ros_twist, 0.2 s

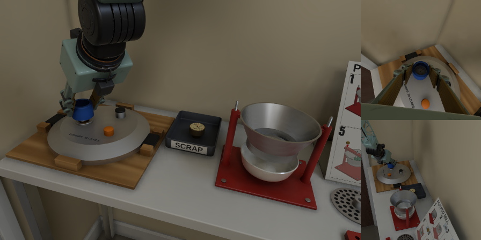R 829 -541 91, 53 -36 -77, -56 -83 0, 56. Camera 421 -17 425, 21 -84 -51, -96 -27 6

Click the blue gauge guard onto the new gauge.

twist: {linear: {x: 0.000, y: -0.001, z: -0.062}, angular: {x: 0.00, y: 0.00, z: 0.00}}
gripper: {position: 0.046}
